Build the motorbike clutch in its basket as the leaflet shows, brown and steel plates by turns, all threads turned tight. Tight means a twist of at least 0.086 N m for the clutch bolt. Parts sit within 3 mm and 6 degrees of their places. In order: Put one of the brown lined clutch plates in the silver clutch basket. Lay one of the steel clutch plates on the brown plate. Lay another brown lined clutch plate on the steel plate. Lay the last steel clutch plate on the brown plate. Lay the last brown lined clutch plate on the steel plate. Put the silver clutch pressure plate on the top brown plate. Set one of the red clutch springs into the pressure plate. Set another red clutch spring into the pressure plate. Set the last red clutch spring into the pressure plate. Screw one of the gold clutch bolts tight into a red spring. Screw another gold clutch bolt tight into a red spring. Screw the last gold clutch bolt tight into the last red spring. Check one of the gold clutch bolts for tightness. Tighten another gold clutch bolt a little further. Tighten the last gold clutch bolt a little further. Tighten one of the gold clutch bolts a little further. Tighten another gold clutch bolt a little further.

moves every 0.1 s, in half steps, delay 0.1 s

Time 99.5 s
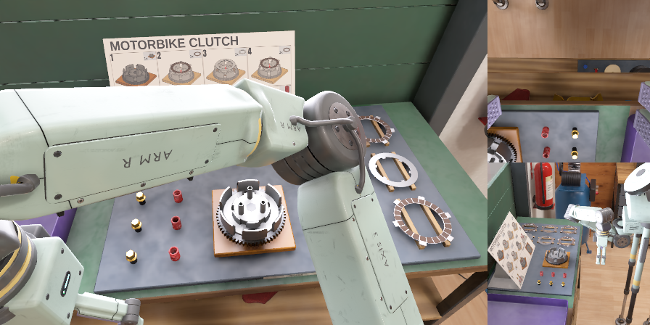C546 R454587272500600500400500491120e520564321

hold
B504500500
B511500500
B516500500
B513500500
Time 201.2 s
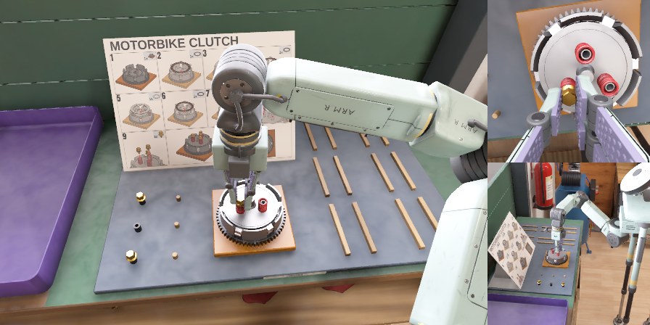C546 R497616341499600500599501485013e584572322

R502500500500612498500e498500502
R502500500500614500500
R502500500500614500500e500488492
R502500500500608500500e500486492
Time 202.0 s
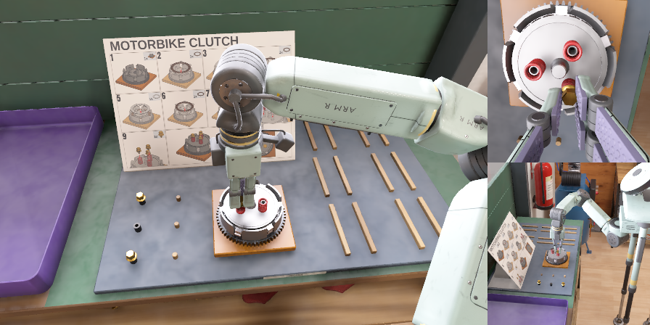C546 R497616341500600500514500401013e584569320

hold
R502500498500500498510
R502500498500500498508
hold
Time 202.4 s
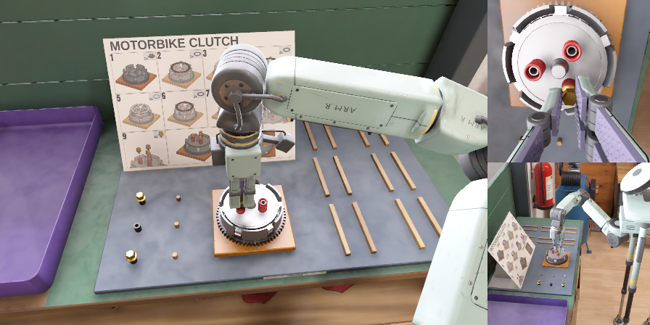C546 R497616341500600500513501401013e584568320

R500500500
R500500500498494500500
R500500500498468500500
R500500500500440500500
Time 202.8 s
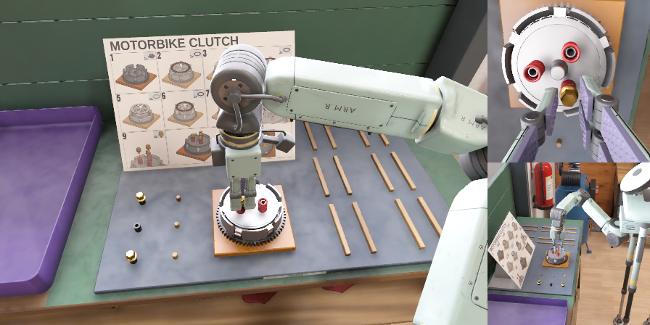C546 R497616341500600500514500401021e584568320

R500500502500412500500
R498500500500396500500e494554531
R498502500500386500500
R500502500500382500500e497530516
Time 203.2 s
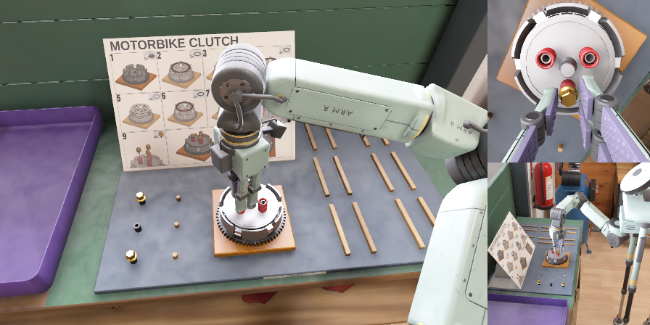C546 R497616341500600500564500423021e583576325

R500500500500384500500e499508504
R500498500500384500500e500496498
R500500500500386500500e499508504
R500500500500386500500e500504502
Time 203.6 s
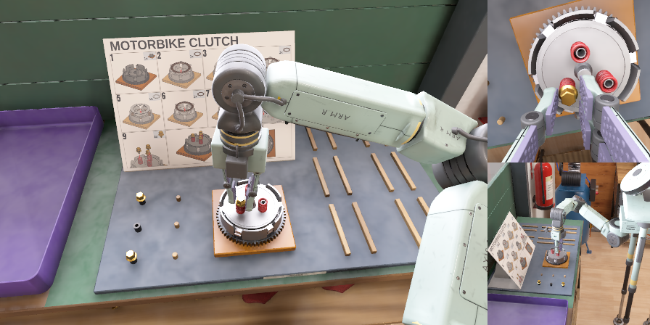C546 R497616341500600500600500496021e583580327

R500500500500384500500e500500500
R500500500500386500500e500500500
R500500500500384500500e500496498
R500500500500386500500e500500500
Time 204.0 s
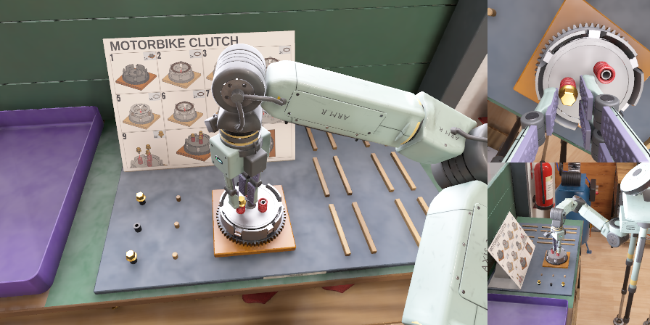C546 R497616341500600500571500570021e583581327

R500500500500384500500e500496498
R500500500500382500500e500496498
R502500500500384500500e500502500
R500500500500390500500e503494496
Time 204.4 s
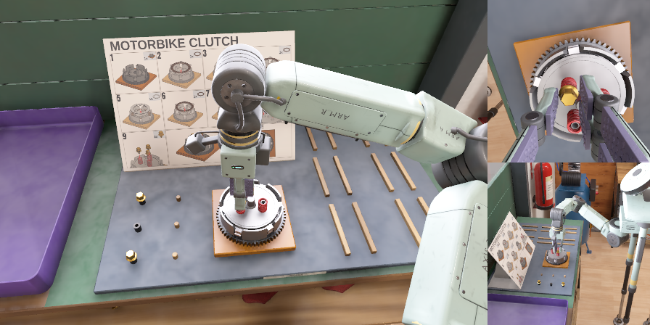C546 R497616341500600500499500600021e583580327

R500500500500428500500e503490495
R500500500500470500500
hold
hold
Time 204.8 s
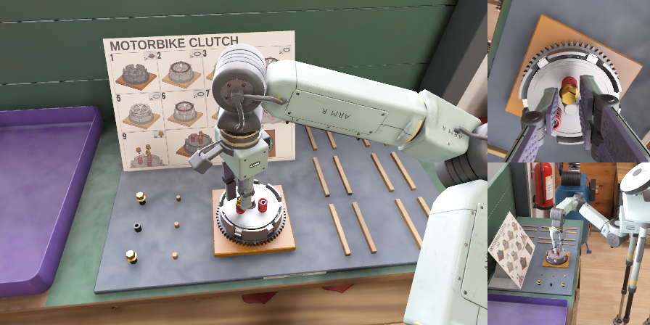C546 R497616341500600500449500586021e583579326

R500500500500500500479
hold
hold
hold
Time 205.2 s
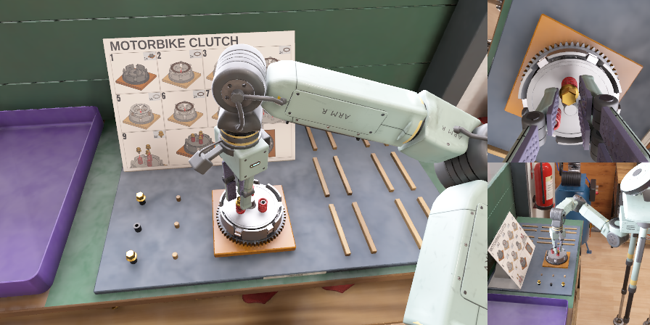C546 R497616341500600500448500586017e583579326

hold
hold
R500500500500502500500
R500500500500506500500
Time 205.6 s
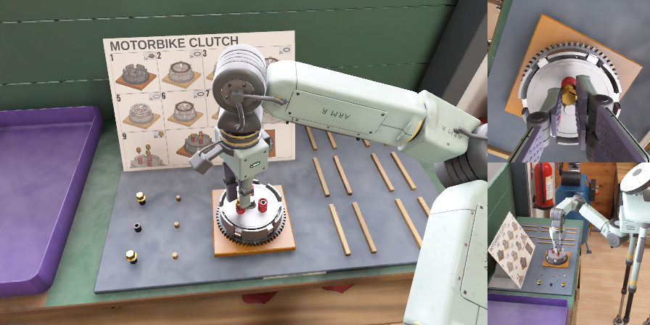C546 R497616341500600500448500586013e583579326

R500500500500514500500
R500500500500536500500
R500500500500560500500
R500500500500578500500
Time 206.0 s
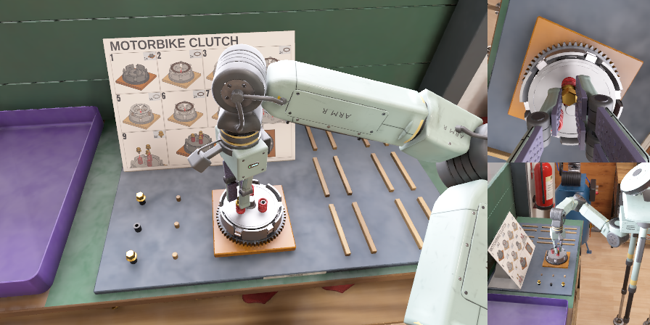C546 R497616341500600500458500591013e583578326

R500500502500584500500
R500500502500588500500e502484490
R502500502500588500500e501494496
R502500502500586500500e499506504
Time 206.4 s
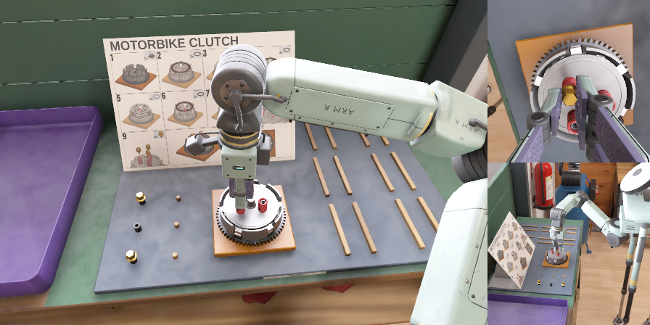C546 R497616340500600499514501599013e584572322

R502500502502580498500e500496498
R502500500500554498500
R502500500500522500500
hold
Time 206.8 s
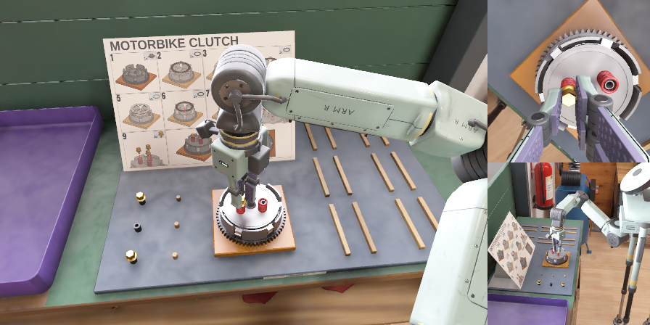C546 R497616341500600500561500579013e584571322

hold
R502500500500530498500e498512508
R502500500500560498500e499506504
R502500500500578500500e499506504
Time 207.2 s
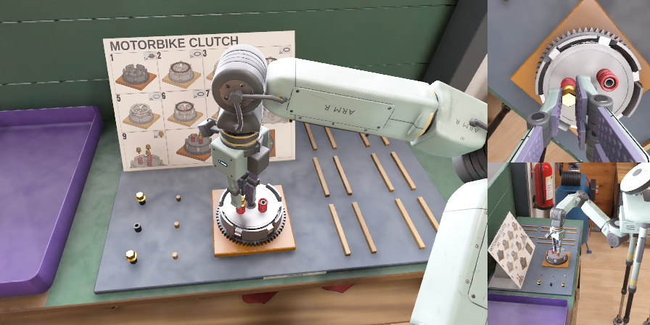C546 R497616341500600500568500573013e584572322

R502500500500584500500e500498498
R502500500500586500500e501494496
R502500500500582500500e500500500
R502500500500554500500
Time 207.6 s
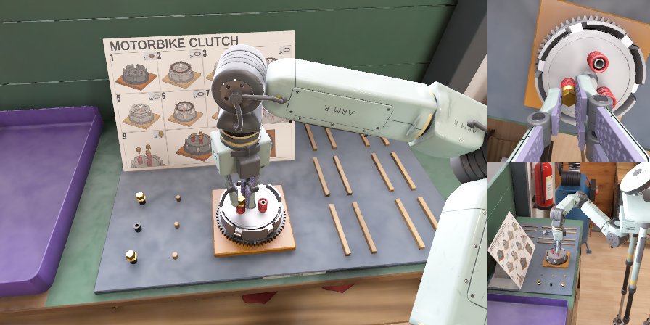C546 R497616341500600500597500525013e584572322

hold
hold
hold
R502500500500530498500e499492496
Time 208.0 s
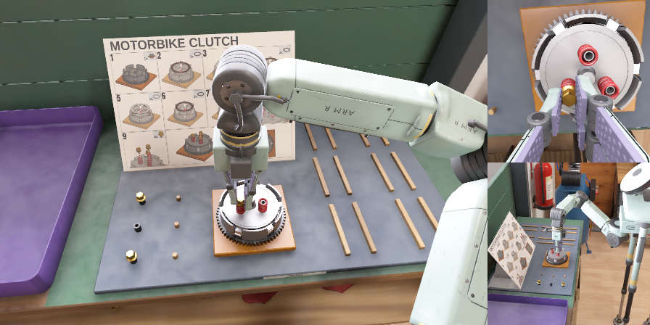C546 R497616341499600500600501502013e584572322

R502500500500562498500e498502502
R502500500500580500500e500498498
R502500500498586500500e499506504
R502500500500586500500e498494498
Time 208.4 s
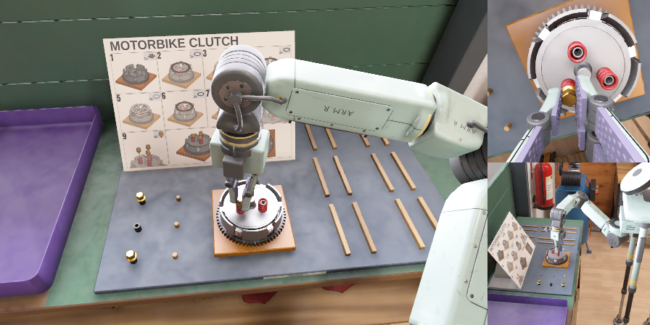C546 R497616341500600500595500469013e584572322

R502500500500580498500e498494498
R502500498500552500500
R502500498498522500500
hold
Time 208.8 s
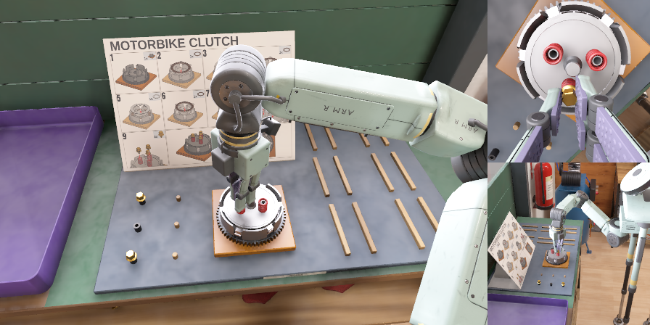C546 R497616341500600500567501426013e584571322

hold
R502500498500500498510
R502500498500500498509
hold
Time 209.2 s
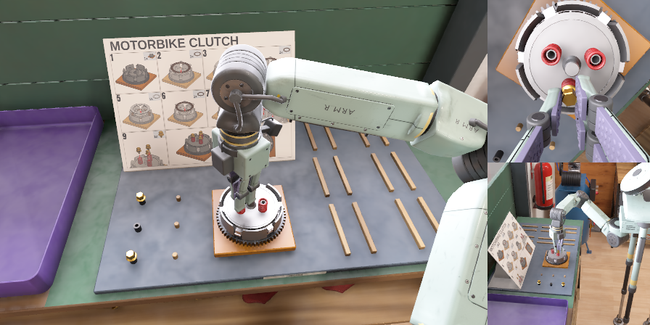C546 R497616341500600500565500424015e584571322

hold
R498488500500492500500
R494468499500480500500
R477460491500454500500
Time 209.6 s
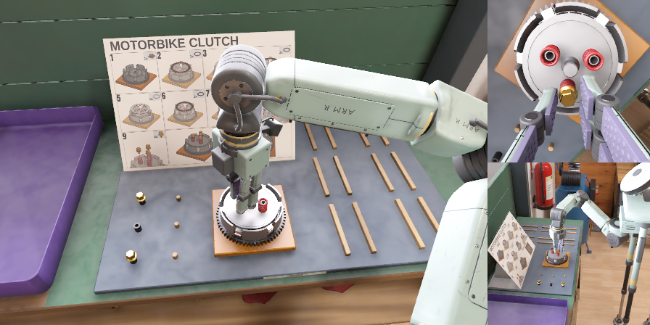C546 R497616341500600500566500425022e584571322

R451470482500422500500e450518537
R426490474500402500500e426530550
R407510466500394500500e409534553
R399522463500394500500e400534549
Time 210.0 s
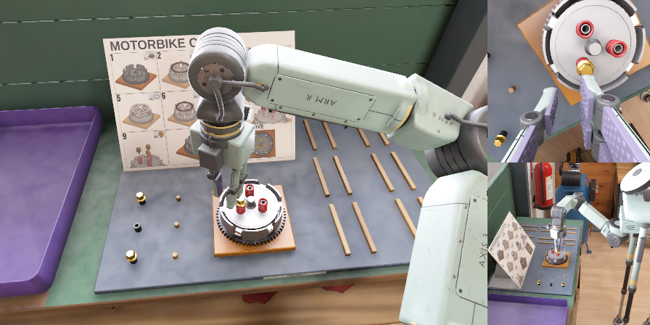C546 R488610337500600500593500464022e575573328

R396530460500394500500
R396532462500398500500
R394534462500396502500e398516518
R399536463500402502500e409508508
